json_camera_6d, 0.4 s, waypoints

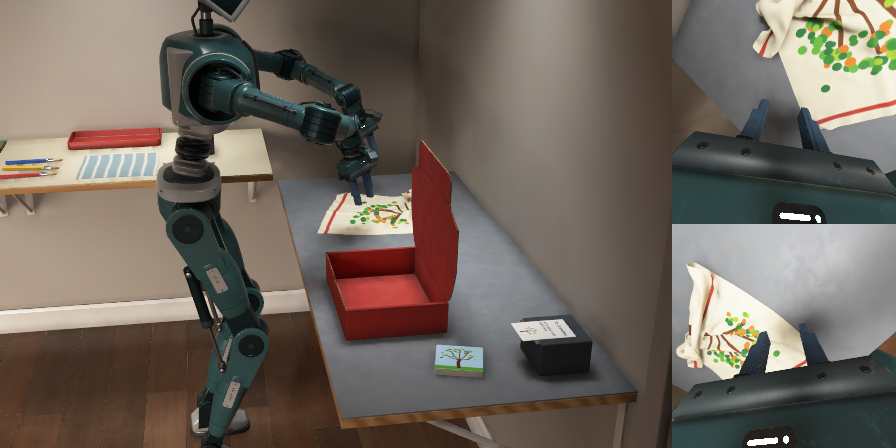R 76 -74 2493, 22 89 40, -63 44 -64, 42. L 103 -207 2809, 33 85 41, -71 51 -49, 42. Base. Camera 996, -1 -93 -38
{"right": {"position": [0.076, -0.074, 2.493], "rotation": [0.742, 0.114, -0.660, -0.633, 0.442, -0.636], "gripper": 0.042}, "left": {"position": [0.103, -0.207, 2.809], "rotation": [0.622, 0.128, -0.773, -0.711, 0.505, -0.489], "gripper": 0.042}, "base": [0.000, 0.000, 0.000]}

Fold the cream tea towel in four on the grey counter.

{"right": {"position": [-0.012, -0.060, 2.497], "rotation": [0.795, 0.214, -0.568, -0.607, 0.325, -0.726], "gripper": 0.042}, "left": {"position": [0.046, -0.196, 2.799], "rotation": [0.968, -0.116, -0.224, -0.152, 0.439, -0.886], "gripper": 0.042}, "base": [0.000, 0.000, 0.000]}
